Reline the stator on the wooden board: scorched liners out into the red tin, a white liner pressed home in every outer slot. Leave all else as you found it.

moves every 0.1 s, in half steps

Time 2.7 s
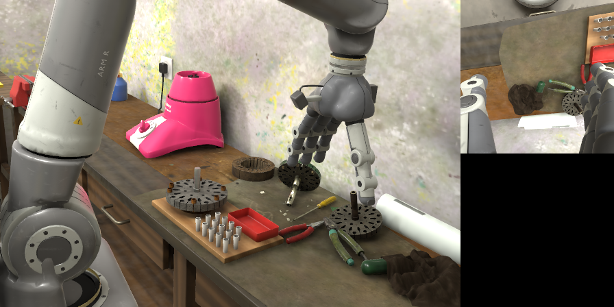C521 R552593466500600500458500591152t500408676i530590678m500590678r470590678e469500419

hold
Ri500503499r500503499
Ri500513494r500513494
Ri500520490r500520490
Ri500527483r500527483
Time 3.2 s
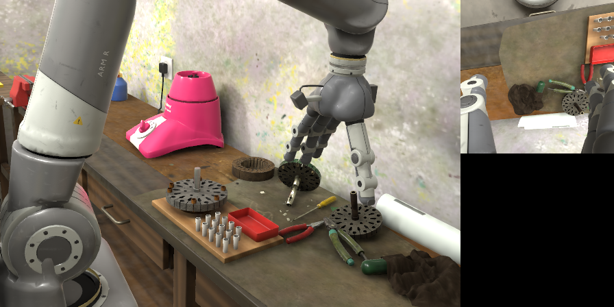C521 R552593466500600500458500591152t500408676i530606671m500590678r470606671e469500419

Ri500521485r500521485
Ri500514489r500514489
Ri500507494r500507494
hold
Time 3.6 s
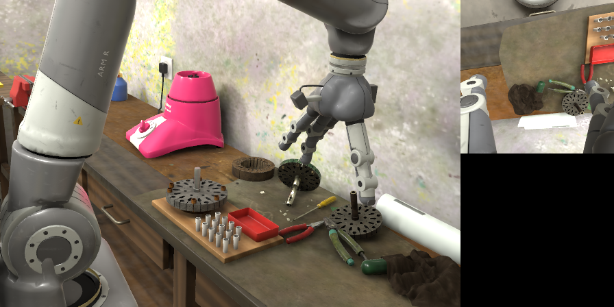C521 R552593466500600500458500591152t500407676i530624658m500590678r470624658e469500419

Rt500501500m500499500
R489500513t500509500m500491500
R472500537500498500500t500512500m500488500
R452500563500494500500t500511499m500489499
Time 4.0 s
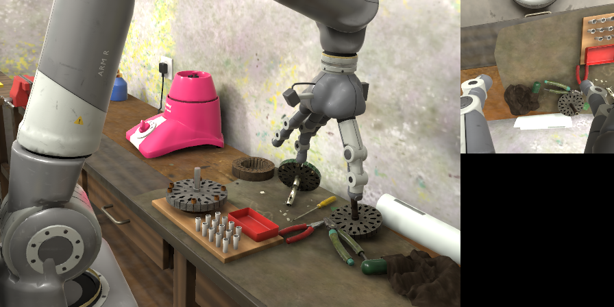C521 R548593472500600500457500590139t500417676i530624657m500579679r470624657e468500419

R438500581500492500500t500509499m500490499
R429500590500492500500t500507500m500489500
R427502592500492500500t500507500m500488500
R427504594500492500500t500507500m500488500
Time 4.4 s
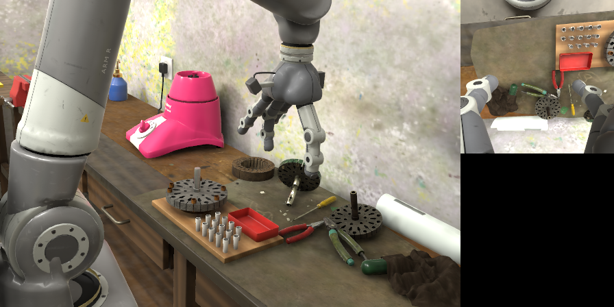C521 R533593491500600499452501588116t500426676i530624657m500566678r470624657e466500422

R429504594500492500500t500507500m500488500
R427504594502492502500t500508500m500488500
R427506594502492502500t500508500m500488500
R429508592502492500500t500509500m500488497
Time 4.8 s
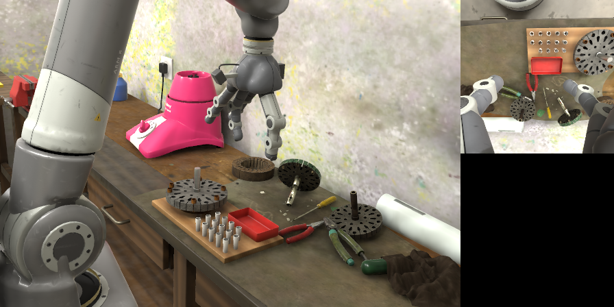C521 R516594512500600499447501585093t500434676i530624657m500551678r470624657e467501429

R429512592502492500500t500509499m500488491
R432512585500492500500t500510499m500487485
R439512576500494500500t500510500m500488486
R452512563502496502500t500510500m500489491
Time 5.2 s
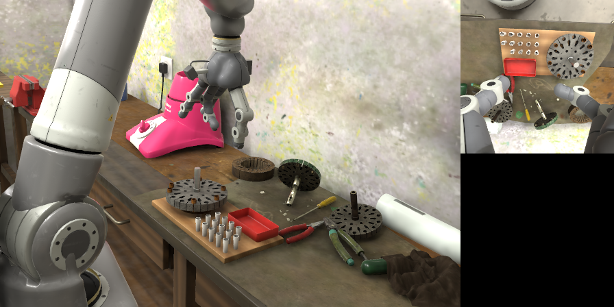C521 R502597530500600499442501582065t500445676i530625657m500534662r470625657e470505439

R464510546502496502500t500511494m500490496
R479506528502496500500t500512490m500490499
R491502511t500512486m500495500
Rt500513487m500495500
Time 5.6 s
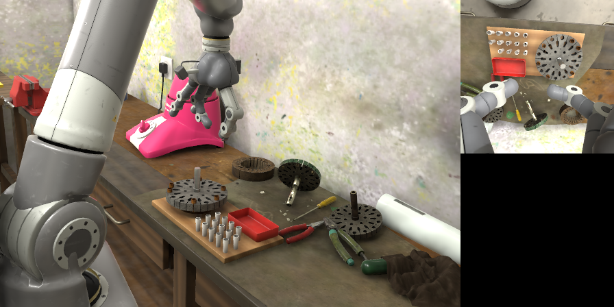C521 R498598536500600500441501581040t500461664i530625657m500524660r470625657e471507443

Rt500510491m500496500
Rt500507496
Rt500505499
Rt500505501
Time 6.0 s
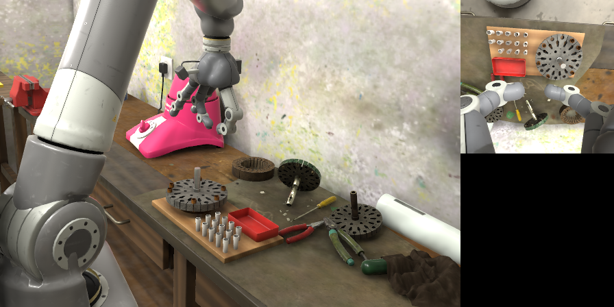C521 R498598535500600500441500581027t500470657i530625657m500521660r470625657e471507443

R498494500t500507501
R488478505500496500500
R475468511500492502500t500500499m500499500
R450484523504482504500t500502499i500498502m500495498r500498502
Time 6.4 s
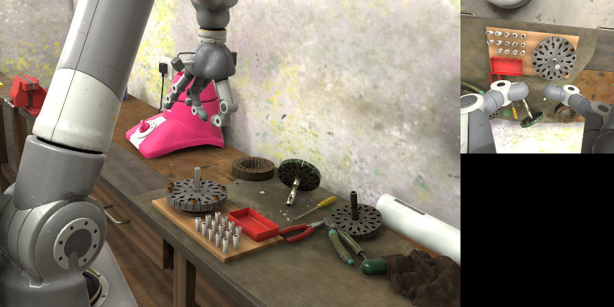C521 R494594537499600501437499578022t500475658i530624657m500520660r470624657e470506443

R429514533507474505500t500502500i500501500m500501500r500501500
R425544536507472507500t500503499i500499501m500497498r500499501
R435568531509476509500t500502500i500500499m500503501r500500499
R450582523509482509500m500502501
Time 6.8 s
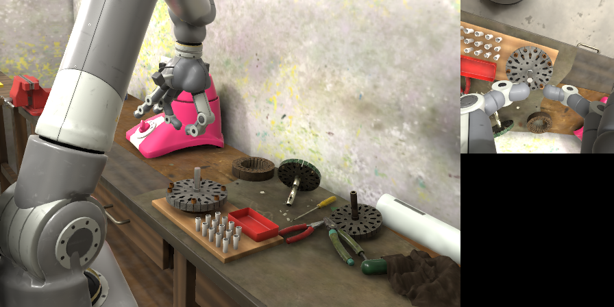C521 R479605544493600505424491564019t500477657i530621660m500519659r470621660e470508446

R461590516509486509500i500504496r500504496
R473598513509490509500i500505496r500505496
R483600508507494509500
R488592505507496509500
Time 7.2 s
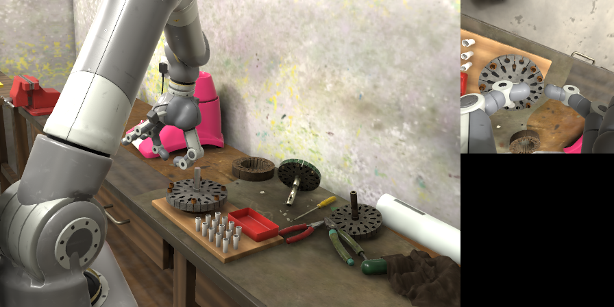C521 R472626547486599509420484558020t500477658i530624658m500520660r470624657e475512452

R494582503509498509500i500501499r500501499
R500564500
R502544498
R502522498
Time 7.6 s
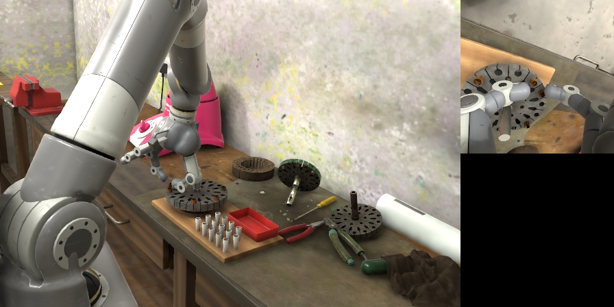C521 R472639547483598512420479557020t500477658i530625657m500520660r470625657e480517456

R502506498
R502500500
hold
R500502500t500505500m500495500
R502508500
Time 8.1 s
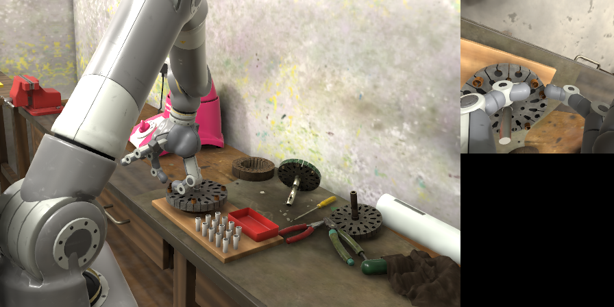C521 R472639547483598512420479557018t500478658i530625657m500520660r470625657e480517457

R504516500m500495500
R502512500t500504500m500495500
Rm500495500
Rt500503500m500495500
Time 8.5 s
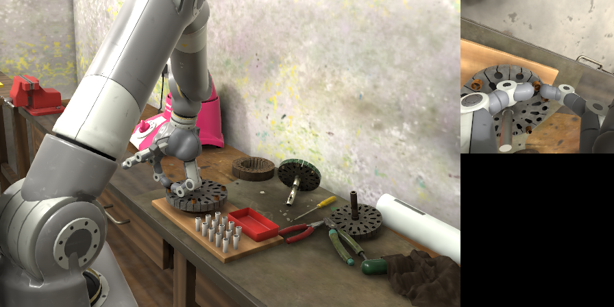C521 R472641547483598512420479557006t500483658i530625657m500513660r470625657e481518458

Rt500504500m500495500
Rt500501500m500500499
Rt500504497i500498502m500491495r500498502
Rt500508494i500494505m500484489r500494505
Rt500512492i500493506m500478486r500493506
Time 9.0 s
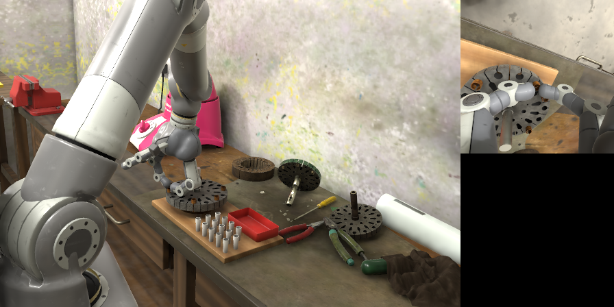C521 R472641547483598512420479557004t500484658i530623659m500512661r470623659e480518457

Ri500492506m500479486r500492506
R500500500500500502500i500492506m500478486r500492506
R502500498505500506500i500492506r500492506
R502500498507500509500i500492505r500492505
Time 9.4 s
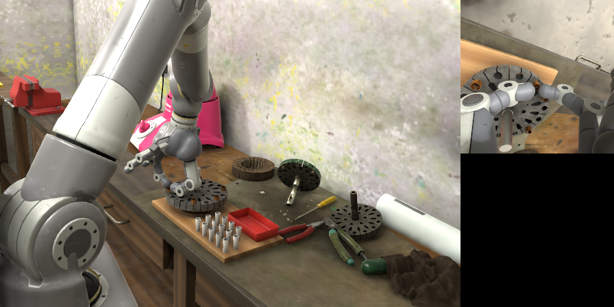C521 R472641547481597514421477556004t500484658i530613667m500512661r470613667e482518457

R502500498509500513500i500492505m500478485r500492505
R504498498509500513500i500492505r500492505
R502498498507500511500i500492505r500492505
R502498498507500509500
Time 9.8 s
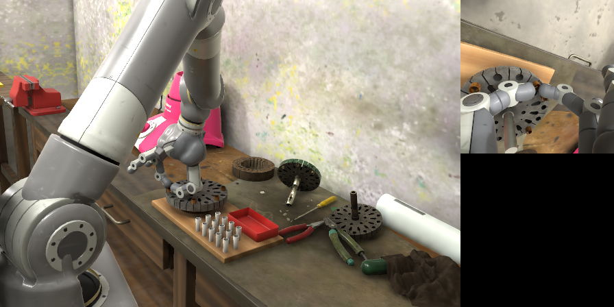C521 R472641547473594519423467555004t500485658i530603673m500512662r470603673e487519453

hold
R500500500502500504500
R500500500
Rt500511494m500477483
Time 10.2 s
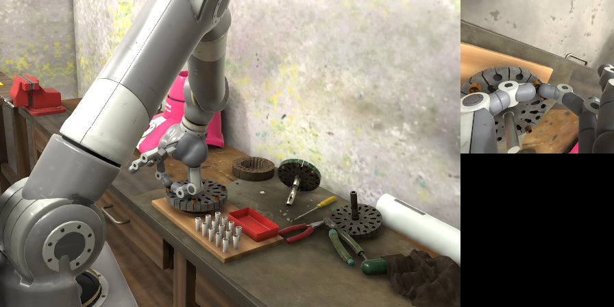C521 R473641547470593521424463554004t500485657i530600675m500512662r470600675e489519452

R500500500498500498500t500510495m500479485
R498502500493500491500t500507497m500482488r500499500
R496502502488500483500t500506498m500485490
R496500502481500476500t500505498m500487491r500499500
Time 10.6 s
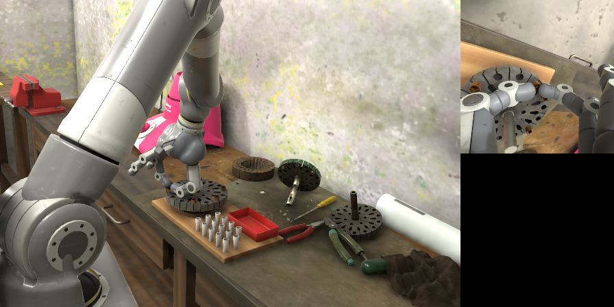C521 R472641547476596517422471555004t500485658i530600675m500512662r470598675e485518455

R496502502479500472500t500504498m500488492r500498501
R494500503481500472500t500504498m500490493r500497501
R496496502483500476500t500504498
R498488502488500483500t500504498m500492495r500498501
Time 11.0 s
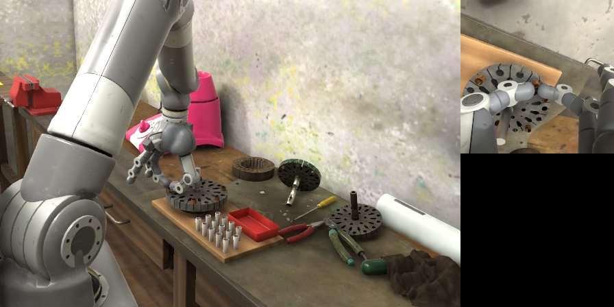C521 R472641547495600503418495558004t500484659i530600675m500511660r470595676e474518462

R500474502495500490500
R500454498498502496500t500504498m500493496
R509442493498506498500
R536436482500520500500i500501499m500494497r500501499
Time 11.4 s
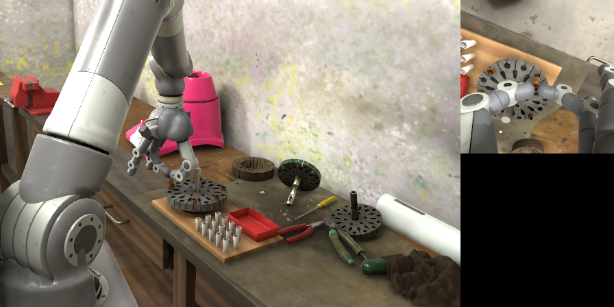C521 R473632547500600500419500559004t500483659i530600675m500511660r470595676e470515460

R563442468500534500500r500502499
R578456456500542500500
R584472453498546500500i500499500r500503499
R588484453498548500500r500502499
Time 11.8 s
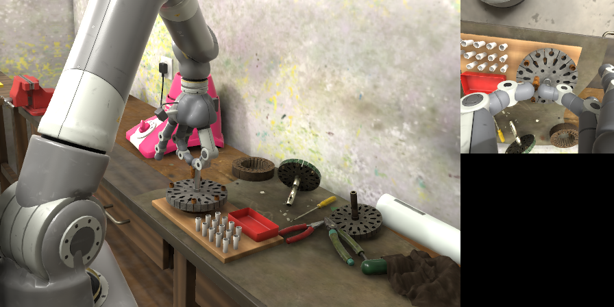C521 R489622539500600500441500581004t500483659i530600674m500511660r470597675e471510451

R588490453500550500500
R588496451500550500500r500501499
R588500451498548500500
R590508453498548500500
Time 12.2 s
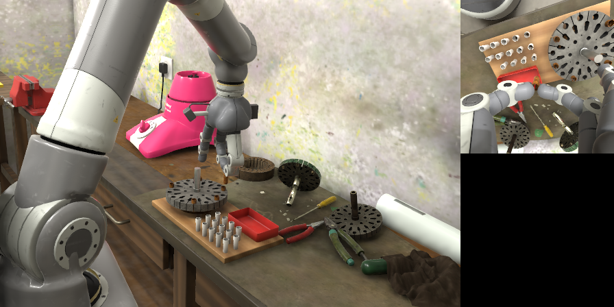C521 R508620528500600500475500597004t500483659i530599674m500511660r470599674e474509446

R586516453500548500500
R584528453500546498500
R572544461500540498500
R544566478500524500500
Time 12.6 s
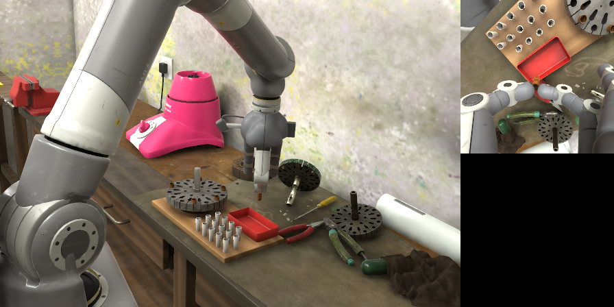C521 R526627518500600500510500599004t500483659i530599674m500511660r470599674e479511446

R517578490500510500500
R502568498e513518527
R498548500
R498524500t500504497i500501499m500495498r500501500
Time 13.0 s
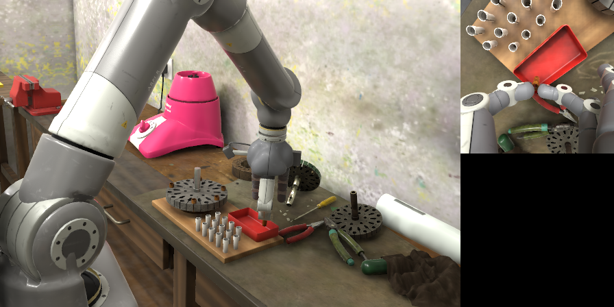C521 R529641517499600500515500599004t500483659i530599674m500511660r470599674e483515451

hold
hold
hold
hold
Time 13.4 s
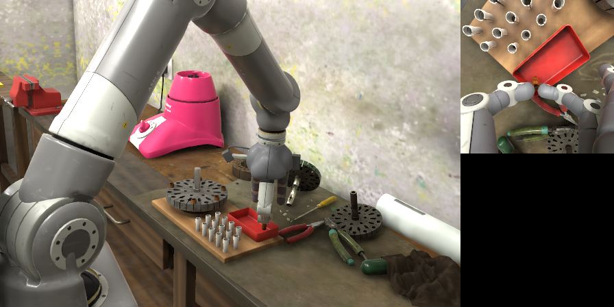C521 R529642517500600500515500599004t500484658i530600674m500511661r470600674e484515451

R500498500t500503498m500496498
Rt500501499m500499499
R500496500t500499500m500501500
R498490500t500497500m500502500
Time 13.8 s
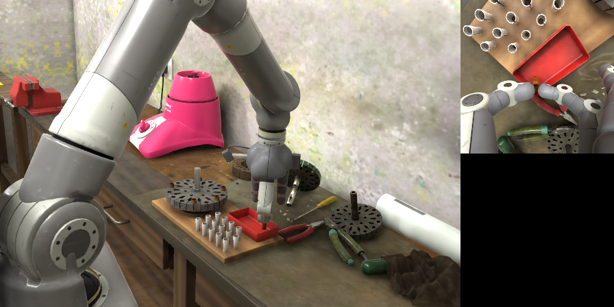C521 R529642517500600500514500599004t500484658i530600673m500512661r470600674e484515451

R494466503500498500500t500496500m500504500
R487444509500494500500t500493500i500511494m500509500r500511493
R462434526504482500500t500495500i500518489r500516490
R438438540508470499500i500518488r500516489
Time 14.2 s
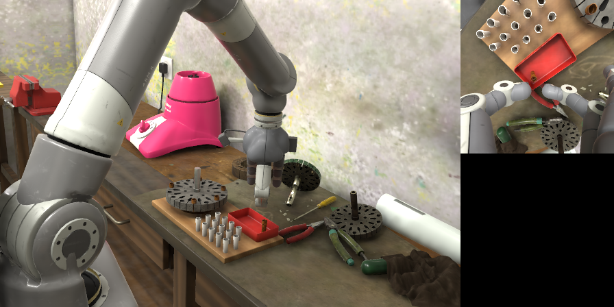C521 R525631520500600502508498600017t500478658i530609668m500519661r470609669e479511447

R421452552508464499500i500512491r500514490
R415470557508462501500i500508494r500509492
R413484559508460503500i500506496m500500499r500506495
R411490559508460503500
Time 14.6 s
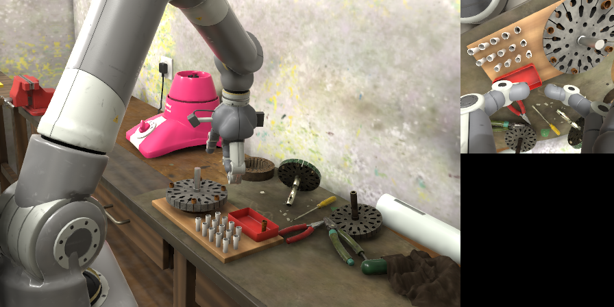C521 R506624532498600508479492597021t500477658i530624658m500521661r470621660e474509446

R412500561508460503500i500501499r500505496
R412510561508460503500t500501500
R413520559509460505500i500502498r500503497
R415528557511460505500i500503497
